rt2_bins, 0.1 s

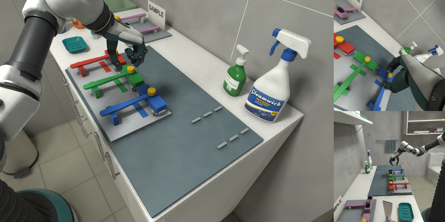R 452 -481 160, -1 0 -100, 85 -53 -1, 33, tips 15 23 124, 23 70 125, 6 71 125, -10 40 66, -22 39 59. Base. Camera 21 -749 485, 66 22 -71, 36 -93 4

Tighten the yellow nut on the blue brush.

0 127 131 133 128 128 130 168 128 128 128 128 128 128 128 128 128 128 128 128 128 128 128 128 128 128
